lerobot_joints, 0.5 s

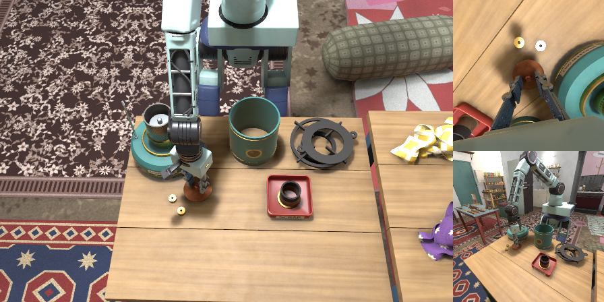R joints 23 52 11 102 -18 28 29, 501 -127 46, 0 0 -100, -49 -87 0, 33. Torso joints 389. Base. Camera 1042 11 1134, -51 -4 -86, -4 100 -3
{"j1.pos": 23.2, "j2.pos": 51.6, "j3.pos": 10.5, "j4.pos": 102.4, "j5.pos": -18.2, "j6.pos": 27.9, "j7.pos": 28.7, "grip.pos": 24, "t1.pos": 388.8, "forward.pos": 0.0, "left.pos": 0.0, "turn_left.pos": 0.0}

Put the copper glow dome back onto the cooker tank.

{"j1.pos": 23.1, "j2.pos": 51.9, "j3.pos": 10.4, "j4.pos": 102.2, "j5.pos": -18.2, "j6.pos": 27.6, "j7.pos": 28.7, "grip.pos": 0, "t1.pos": 388.8, "forward.pos": -0.1, "left.pos": -0.1, "turn_left.pos": 0.0}
